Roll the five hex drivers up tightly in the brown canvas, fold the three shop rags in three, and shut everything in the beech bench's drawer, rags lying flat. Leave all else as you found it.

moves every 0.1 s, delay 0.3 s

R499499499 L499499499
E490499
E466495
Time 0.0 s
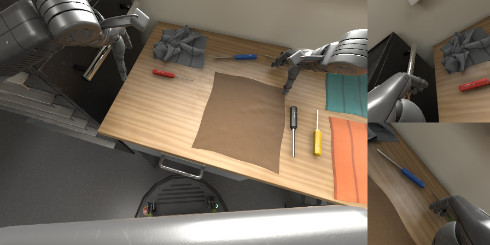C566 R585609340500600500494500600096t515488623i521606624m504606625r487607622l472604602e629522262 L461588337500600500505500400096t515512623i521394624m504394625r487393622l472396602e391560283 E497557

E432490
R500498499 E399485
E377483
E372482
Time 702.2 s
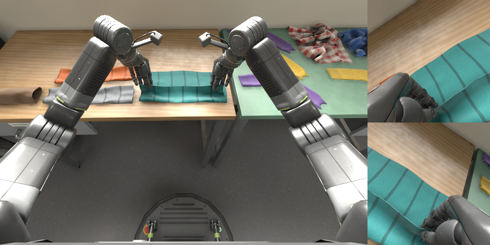C560 R530614354485592465500536593000t514541625i523551626m504550626r488547622l472549609e585592291 L469614355515592465501464407000t516460625i524450626m504452626r487453622l472451609e418592290 E500552

hold
hold
hold
R500500499500500500500
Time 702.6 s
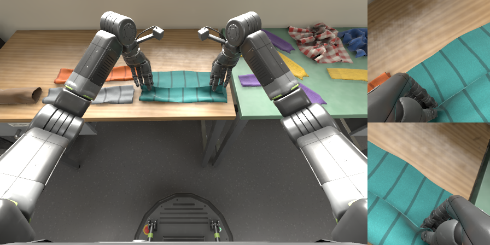C560 R530617355485585450500550586000t514541625i523551626m504550626r488547622l472549609e578588295 L469617357515586450501450414000t516460625i524450626m504452626r487453622l472451609e424588294 E500552

hold
R500499499
hold
hold
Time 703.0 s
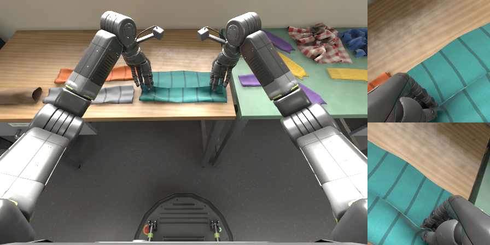C560 R530617355485585450500550586000t514541625i523551626m504550626r488547622l472549609e578588295 L469617357515586451501450413000t516460625i524450626m504452626r487453622l472451609e424588295 E500552

R500498499t503518493i497488495m500495497 L500498499t501481492m500505496
R500497500t502512496i498492497m500497498r500502500l500502500 L500497500t500486495i497508497m500503497r500498500l500498500
R500497500502500500500t502500499i499505500m500505499r500509500l499509500 L500496500502500500500t500499498i498498499m500494499r500493500l500494500
R500497500504500500500t501500499i499501499m500503499r500506500l499505500 L500497500504500500500t500499500i498499500m501497500r500495500l500495500
R501499500507500500500t501493500i499507499m500507499r500509500l500507500 L500499500506499500500t500504500i499493499m501491500r500492500l500493500
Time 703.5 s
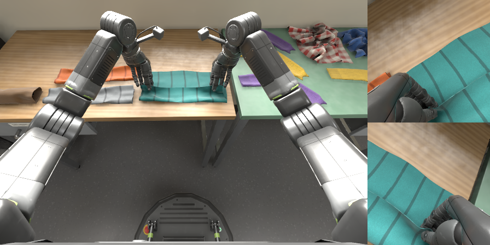C560 R530617355485585450500550586000t514541625i522552626m504550626r488548622l472549609e578588295 L468617357515586451501450413000t515459625i523450626m503452626r487453621l472451609e424588295 E500552

R500499500509500500500t501495500i499503499m500503500r500503500l501503500 L500499500509499500500t501500500i499494500m500497500r500498500l500497500
R500499500511500500500t501492500i500508499m500507500r500507500l501507500 L500499500511500500500t501506499i499488497m500493500r500493500l500494500
R500498501513500500500t500497500i500503500m500503500r500503500 L500498501513500500500t501501500i500496500m500499500r500498500l500498500
R500499503514500500500t500495500i500505500m500505500r500506500l500507500 L500498502514500500500t500506500i500495501m500494500r500493500l500493500
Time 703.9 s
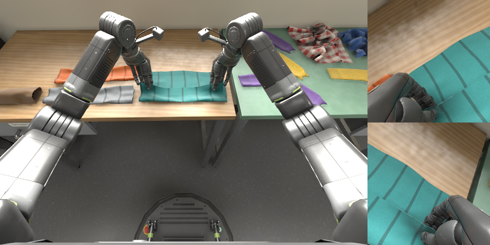C560 R530617356485589457500544590004t515537624i521556625m504556625r488557622l472557609e580589294 L469617358515589457502456410001t514462625i521447626m504445625r487445621l472444609e423589294 E500552

R500499504514500500500i500503501 L499499504515500501500t500504500m500496500r500496500e488507490
R500499505514500500500t500495500i500505500m500505500r500505500l500505500 L500500505514500500500t500507500i500495500m500493500r500493500l500492500
R499500505514500500500t500497500i500503500 L500500506514500500500t500501500i500499500m500499500r500499500l501499500
R500501505514500500500t500496500i500503500m500504500r500503500l500503500 L500501505514500500500t500505500i500496500m500495500r500495500l501496500
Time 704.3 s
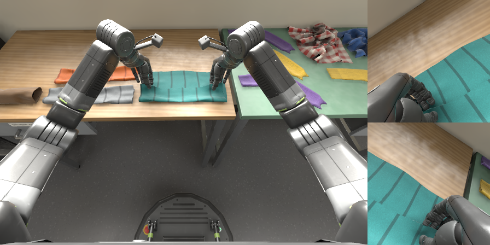C560 R530617358485596474500526597016t515532624i521562625m504562625r488563622l472565609e584592290 L468617359515596475502474403012t515466625i521439626m504440625r487439621l472438609e418593290 E500552

R500501505514500500500l500502500e510507490 L500500505514500500500
R500500505510500500500 L500500505510500500500m500497500
R500500505506500500500 L500500505506500500500
R500499506503500501500 L500499506
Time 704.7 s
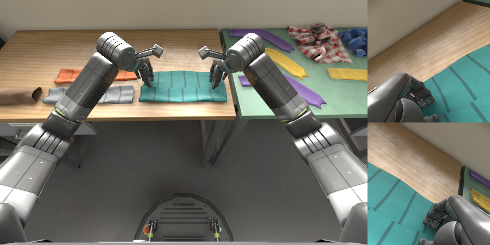C560 R530617362486599497500503600025t515527624i521567625m504567625r488567622l472569609e589597285 L468617363514599498502497400024t515473625i521434626m504433625r487433621l473432609e413597284 E500552

R500499506 L500499506
R500499506 L500499507
R499498506 L500498506
R500494505 L500494504
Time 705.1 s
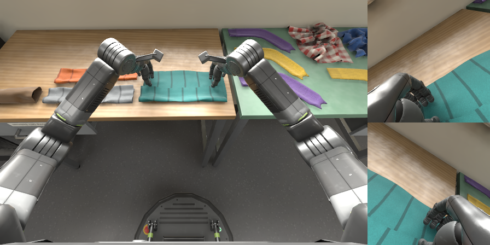C560 R530617365485599502500497600026t515526624i521567625m504568625r488568622l472570609e589597284 L468617366514599503502502400026t515474625i521433626m504433625r487432621l473431609e413598283 E500552

R500489503 L500489502
R501484498 L500484498
R500482494 L500482494
R500487494 L499488495
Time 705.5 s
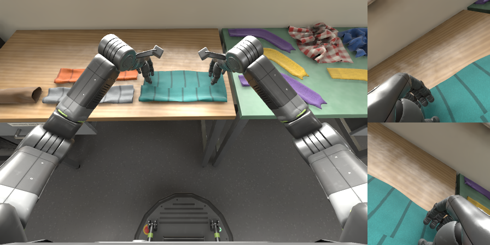C560 R530616367485599502500497600026t515526624i521567625m504568625r488568622l472570609e588596286 L468615368514599502502502400026t515474625i521433626m504433625r487432621l473431609e415596285 E500552

R500495497 L500495497
hold
hold
R500499497t500497500i500504500m500503500r500504500l500504500 L500499497t500502500i500498500m500498500r500499500l500498500
